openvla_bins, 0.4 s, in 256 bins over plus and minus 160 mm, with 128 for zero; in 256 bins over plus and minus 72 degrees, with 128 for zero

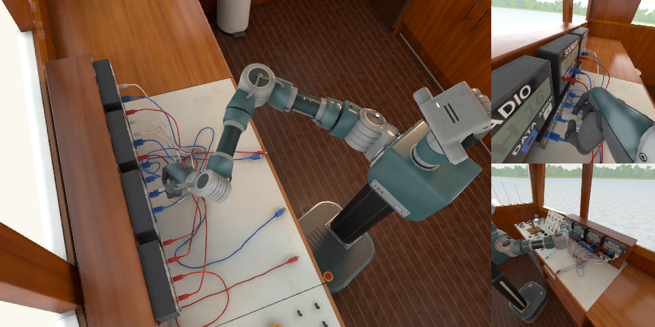R -238 73 1055, -55 53 65, -35 -85 39, 3, tips 18 34 106, 18 57 108, 7 45 62, -10 43 56, -22 42 51. Base. Camera 1985, 8 -46 -89

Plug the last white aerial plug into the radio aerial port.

122 131 128 128 128 128 0 128 128 128 128 128 128 128 128 128 128 128 128 128 128 128 128 128 128
